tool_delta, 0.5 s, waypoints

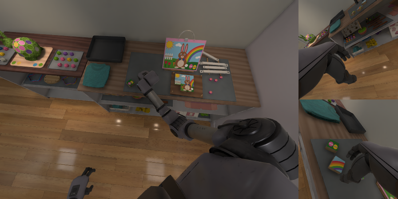R -49 752 437, 2 100 2, -51 -1 86, 60, tips 15 9 124, 24 85 125, 5 85 125, -11 40 66, -27 38 59. L -320 731 -190, 0 100 0, 13 0 -99, 60, tips 15 -9 124, 24 -84 126, 5 -84 126, -11 -40 66, -27 -38 59. Base. Head -39 69. Camera 828, 0 93 36, 100 0 0

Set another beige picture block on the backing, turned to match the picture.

R516512505501503496501t500500500i500500500m500500500r500500500l500500500 L501500500500500500499t500500500i500500500m500500500r500500500l500500500 B500500500
